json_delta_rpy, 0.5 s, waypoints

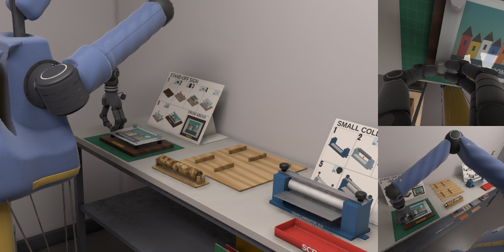R 604 302 61, -1 0 -100, 7 -100 0, 13, tips 0 -18 158, 15 16 160, -15 18 160. Camera -678 -1639 766, 64 71 -29, 74 -67 1

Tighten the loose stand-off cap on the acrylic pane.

{"arm": {"position": {"x": 3.1, "y": -1.1, "z": -0.9}, "rotation": {"roll": -0.2, "pitch": -0.4, "yaw": -59.5}, "grip": 0.00, "thumb": {"thumb_x": 0.0, "thumb_y": 12.2, "thumb_z": -7.2}, "index": {"index_x": 0.0, "index_y": -11.0, "index_z": -6.2}, "middle": {"middle_x": 0.0, "middle_y": -13.1, "middle_z": -6.2}}}
